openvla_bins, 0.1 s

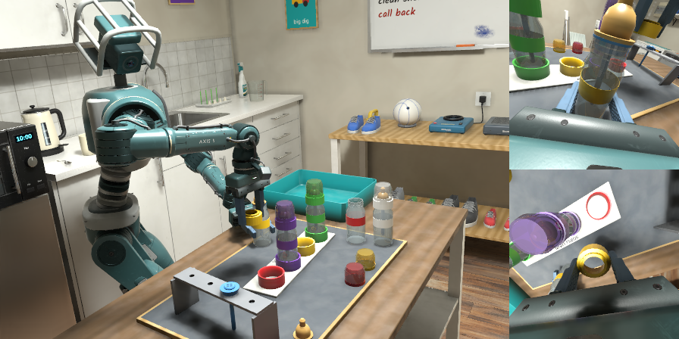R -9 119 1191, 9 96 28, -70 25 -66, 53. L 23 179 1363, 45 40 -79, -89 18 -41, 51. Base. Camera 1421, -8 -95 -29

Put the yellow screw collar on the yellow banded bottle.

129 112 142 126 97 119 109 128 128 128 128 128 128 107 128 128 128
